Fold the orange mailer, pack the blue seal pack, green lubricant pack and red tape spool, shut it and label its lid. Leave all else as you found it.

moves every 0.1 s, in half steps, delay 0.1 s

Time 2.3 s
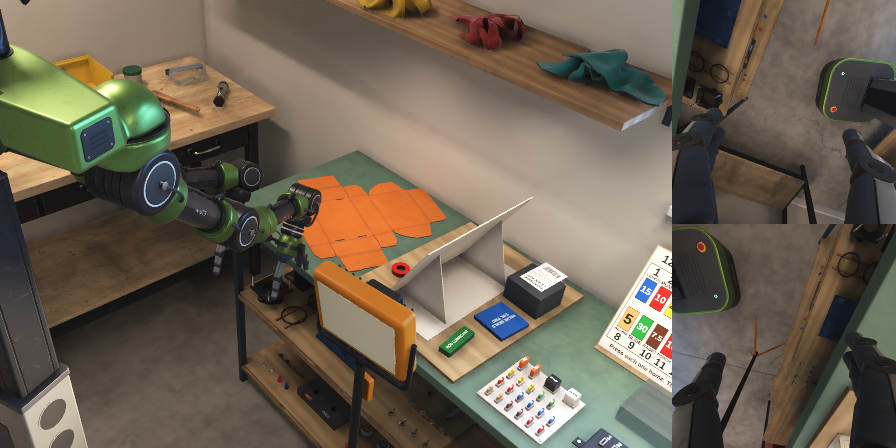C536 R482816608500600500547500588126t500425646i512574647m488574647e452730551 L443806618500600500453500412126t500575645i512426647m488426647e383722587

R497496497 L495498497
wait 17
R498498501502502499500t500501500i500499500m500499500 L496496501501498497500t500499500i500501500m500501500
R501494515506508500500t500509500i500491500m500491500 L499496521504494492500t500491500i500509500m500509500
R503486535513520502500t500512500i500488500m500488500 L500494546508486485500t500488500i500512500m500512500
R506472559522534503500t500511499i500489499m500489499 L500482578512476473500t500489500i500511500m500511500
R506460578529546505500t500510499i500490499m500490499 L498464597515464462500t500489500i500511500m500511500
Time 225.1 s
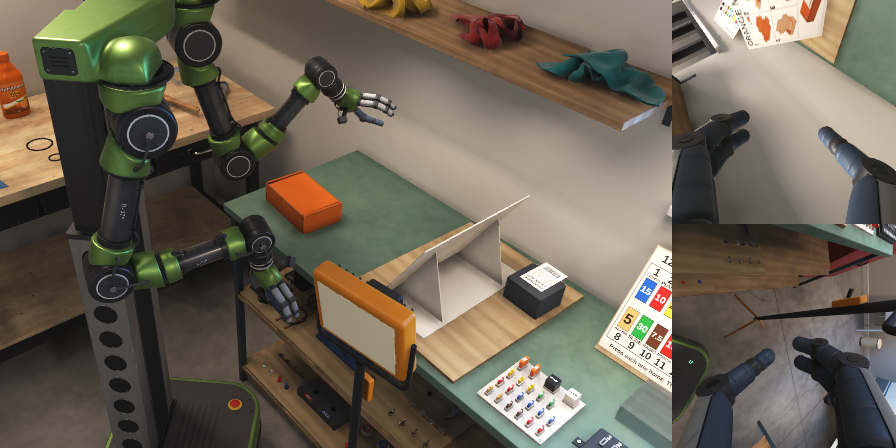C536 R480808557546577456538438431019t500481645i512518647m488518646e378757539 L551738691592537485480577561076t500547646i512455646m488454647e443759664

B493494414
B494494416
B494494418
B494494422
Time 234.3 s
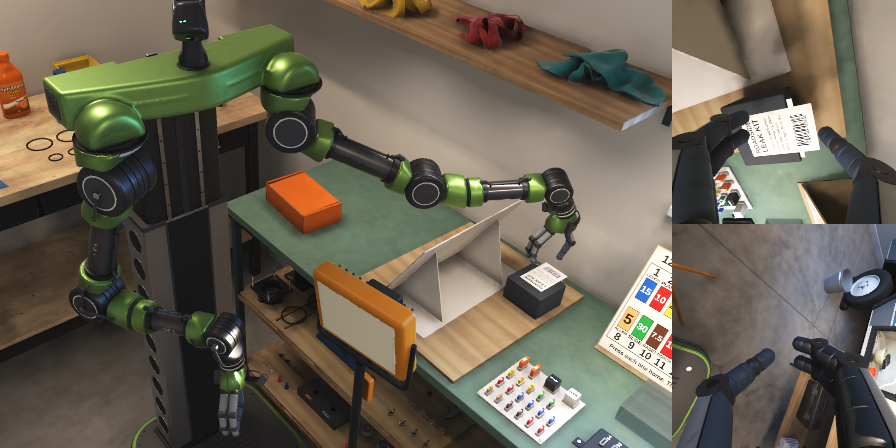C536 R456839501504577437481438424019t500481645i512518647m488518646e370788555 L660799621484598495594517528076t500547646i512454646m488454647e566740617

hold
L497506503
L496520506
R498500501 L494534506
L494542506
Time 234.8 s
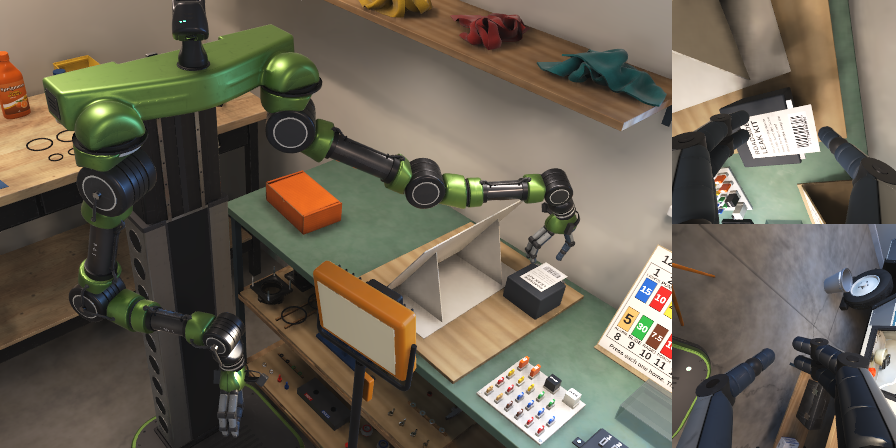C536 R455839501504577437481438424019t500481645i512518647m488518646e370788555 L660801622483598495594517528076t500547646i512454646m488454647e566740618

L493542504
L495534504502500499500
L494522500
L488510495
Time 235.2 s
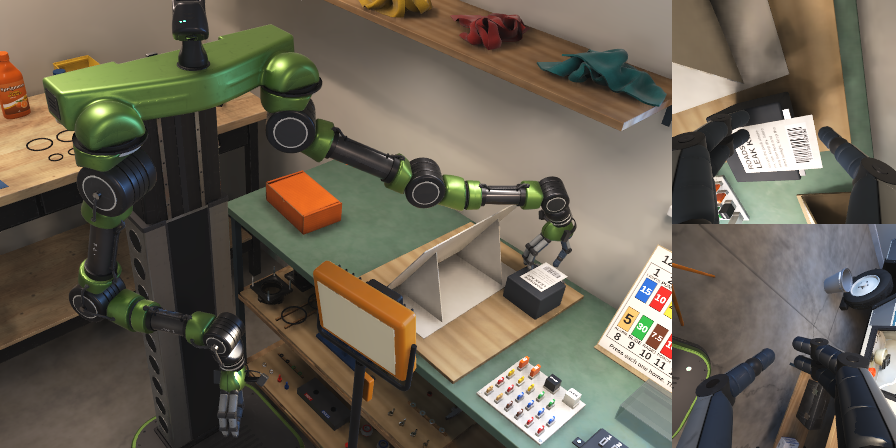C536 R456839501504577437481438424019t500481645i512518647m488518646e370788555 L659807623483598495594518528076t500547646i512454646m488454647e566740618

L487502494500500500500
L487498494t500499500i500501500m500501500
L492494496500498500500t500498500i500502500
L497492497500494500500t500494500i500505500m500504500
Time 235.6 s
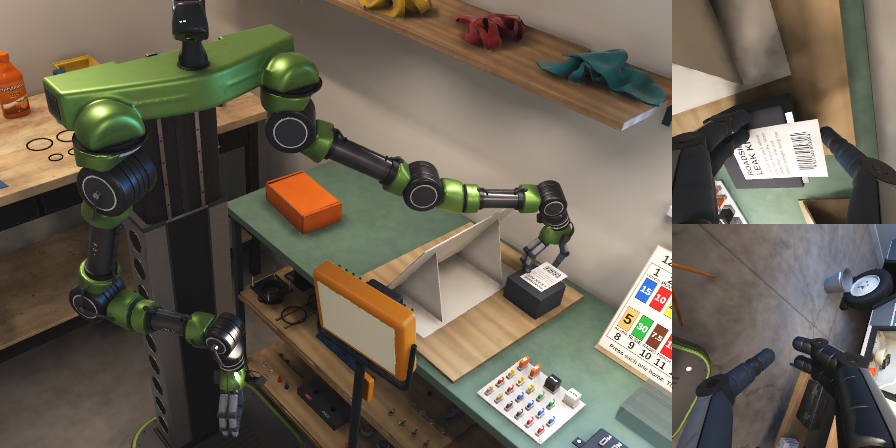C536 R456839501504577437481438424019t500481645i512518647m488518646e370788555 L658808622483598495594517528075t500547646i512455646m488454647e564743617

L499490496500492500500t500492500i500507500m500506500
L501488496499490498500t500491499i500507499m500508499
L501488496501488497500t500497500i500503500m500503500
L501488496501488497500t500498500i500502500m500502500
